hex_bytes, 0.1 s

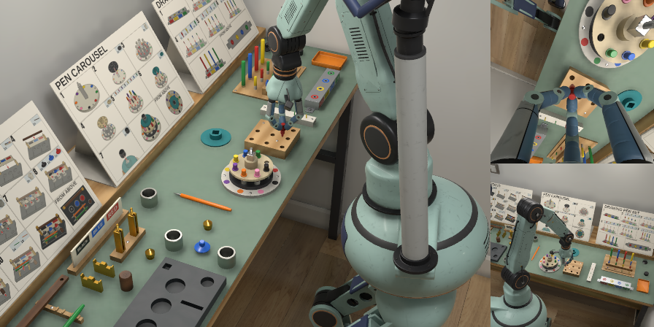R 99 1083 1567, 0 100 0, -90 0 43, 7, tips 0 -12 146, 10 6 146, -10 5 146. Base. Camera 1187, 0 61 79, 100 0 0

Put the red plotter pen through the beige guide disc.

8347FB71C7FB7FE785FFF80080F7F8800800800800800800800800800
